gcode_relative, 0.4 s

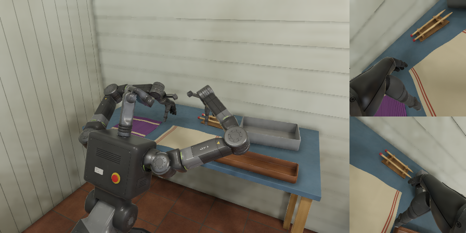R 541 -264 991, 7 0 -100, 100 -5 7, 96, tips 15 -12 123, 21 106 124, 4 106 125, -13 107 122, -28 104 102. L 516 -10 961, 0 0 -100, -100 0 0, 96, tips 15 12 123, 21 -106 124, 4 -106 125, -13 -107 122, -28 -104 102. Base. Camera -620 -693 1570, 79 45 -42, 49 -87 0

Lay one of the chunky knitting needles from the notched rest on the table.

T1 G91 G1 X0.0 Y-0.1 Z0.0
T2 G91 G1 X0.0 Y-0.1 Z0.0
M100 (base) 19.2 -104.1 0.7
